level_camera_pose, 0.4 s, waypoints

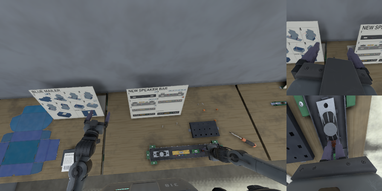R 483 912 -98, 0 100 0, 7 0 -100, 14. L -266 634 135, 0 46 89, 99 14 -8, 94. Base. Head -4 68. Camera 945, 0 93 38, 100 0 0
R621728225500600500507500400014 L434658284500546589599514492094 B500500500 E500500

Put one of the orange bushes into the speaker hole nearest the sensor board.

R621727225500600500507500400010 L433658284500546589599515492094
